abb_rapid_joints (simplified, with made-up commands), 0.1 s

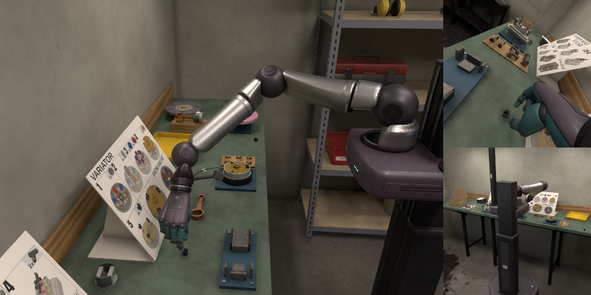R joints 23 87 60 69 -36 41 -68, 615 183 49, -1 0 -100, 10 99 0, 12, tips 15 28 124, 16 66 125, 7 43 74, -10 40 66, -21 39 60. Torso joints 838. Base. Camera 443 925 709, 8 -89 -44, -100 -9 0
MoveAbsJ [23.2,86.5,59.6,68.8,-35.8,41.4,-67.7], v10, fine, tool0;
g_MoveTo 11.6;
Set_thumb [15.1,28.1,124.1];
Set_index [15.6,66.1,125.4];
Set_middle [6.6,43.3,74.3];
Set_ring [-9.8,40.1,65.9];
Set_little [-21.5,38.8,59.7];
Set_torso [838.3];
Set_base [0.0,0.0,0.0];

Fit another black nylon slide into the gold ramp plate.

MoveAbsJ [23.1,86.9,59.5,68.7,-35.9,41.0,-68.0], v40, fine, tool0;
g_MoveTo 11.3;
Set_thumb [15.4,28.5,124.1];
Set_index [15.5,65.4,125.3];
Set_middle [6.6,43.4,74.5];
Set_ring [-9.8,40.0,65.8];
Set_little [-21.4,38.8,59.6];
